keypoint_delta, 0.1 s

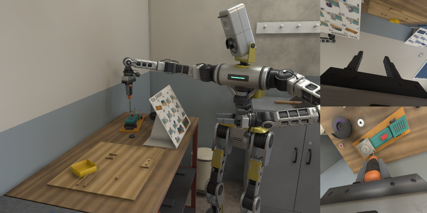R -214 376 1695, 1 100 0, -41 0 -91, 29. L 266 368 1105, -99 0 16, -16 0 -99, 60. Base. Camera 584, 0 27 96, 100 1 0

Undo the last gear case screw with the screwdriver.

R500494499490499472510500527 L500500500 B500500500
